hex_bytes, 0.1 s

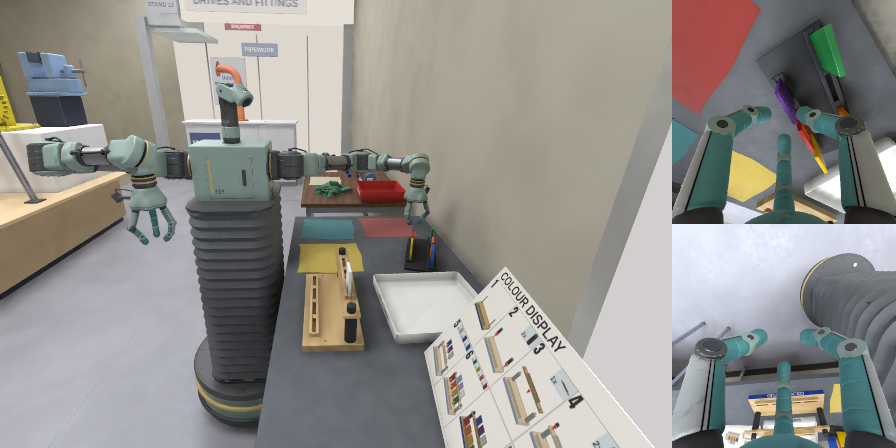R -513 387 862, 1 100 0, 56 0 83, 44, tips 0 -30 146, 26 15 147, -26 15 146. L 335 491 1295, 0 100 0, 97 0 -24, 34, tips 0 25 147, 22 -13 147, -22 -12 147. Base. Camera 617, 1 37 93, 100 -1 0

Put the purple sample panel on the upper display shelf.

800800800800800800B098008008008008008008008008008007FB80D8067FC802C28800800800800800800800800800800800800
